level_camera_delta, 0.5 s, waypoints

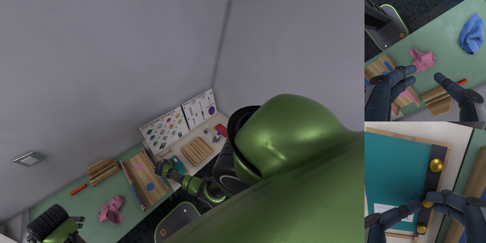R -93 1012 331, 0 100 0, -59 0 -81, 11, tips 0 -14 126, 12 10 127, -12 19 132. L -498 730 -1, 0 100 0, -100 0 -7, 32, tips 0 25 145, 12 -24 147, -12 -24 147. Base. Head -39 50. Camera 1814, 0 77 64, 100 0 0

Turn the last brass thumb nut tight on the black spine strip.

R498499500500482500510t500495503i500508504m500500499 L499500500500500500501t500500500i500500500m500500500 B500500500
